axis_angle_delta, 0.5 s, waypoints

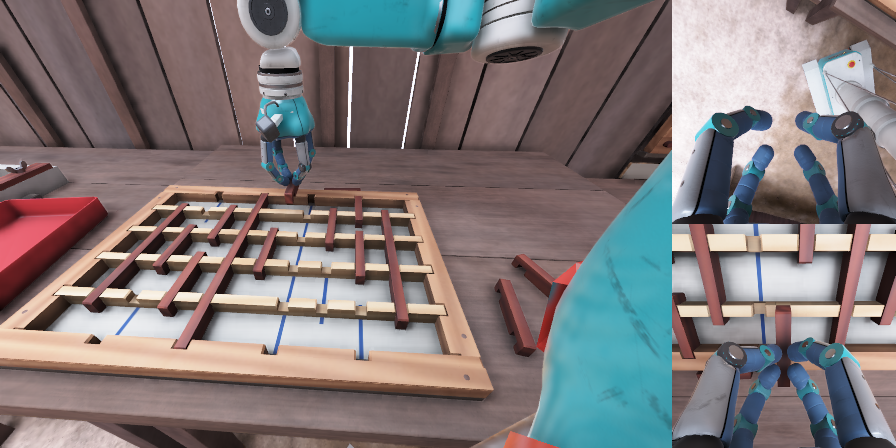R 472 -268 81, 0 0 -100, 100 -3 0, 12, tips 0 -12 122, 13 0 122, 0 13 123, -14 0 123. L 389 303 226, -1 0 -100, 41 -91 0, 31, tips 0 22 123, 22 0 123, 0 -22 123, -22 0 123. Base. Head -43 38. Camera 140 -59 277, 58 -54 -61, -68 -73 0

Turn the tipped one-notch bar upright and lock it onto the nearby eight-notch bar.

right position: 9.0 8.8 -0.8; rotation: 0.04 -0.98 0.17 0.3; gripper: 0.0; thumb: 0.0 2.2 -1.6; index: -3.1 0.0 -2.6; middle: 0.0 -3.3 -2.7; ring: 3.3 0.0 -2.8
left position: 0.0 0.0 0.0; rotation: -0.36 0.93 0.00 0.1; gripper: 3.1; thumb: 0.0 0.1 -0.1; index: 0.0 0.0 0.0; middle: 0.0 0.0 0.0; ring: 0.0 0.0 0.0
base: 0.0 0.0 0.0
